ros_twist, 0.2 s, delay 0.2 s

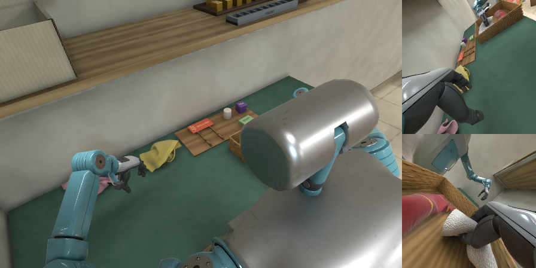R 478 -376 40, -1 43 -90, -2 90 43, 10, tips 16 35 124, 21 60 125, 4 60 125. L 548 227 123, 0 0 -100, -50 87 0, 60, tips 15 -9 124, 21 -84 126, 4 -84 125. Base. Camera -37 298 794, 64 -38 -66, -55 -83 -6

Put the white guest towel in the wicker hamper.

right_twist: {linear: {x: 0.000, y: 0.001, z: 0.005}, angular: {x: -0.03, y: -0.01, z: 0.00}}
right_gripper: {position: 0.031}
right_thumb: {thumb_x: 0.001, thumb_y: -0.022, thumb_z: 0.003}
right_index: {index_x: 0.000, index_y: 0.010, index_z: 0.001}
right_middle: {middle_x: 0.000, middle_y: 0.009, middle_z: 0.000}
left_twist: {linear: {x: 0.000, y: 0.000, z: 0.000}, angular: {x: 0.00, y: 0.00, z: 0.00}}
left_gripper: {position: 0.060}
left_thumb: {thumb_x: 0.000, thumb_y: 0.000, thumb_z: 0.000}
left_index: {index_x: 0.000, index_y: 0.000, index_z: 0.000}
left_middle: {middle_x: 0.000, middle_y: 0.000, middle_z: 0.000}
cmd_vel: {linear: {x: 0.000, y: 0.000}, angular: {z: 0.00}}
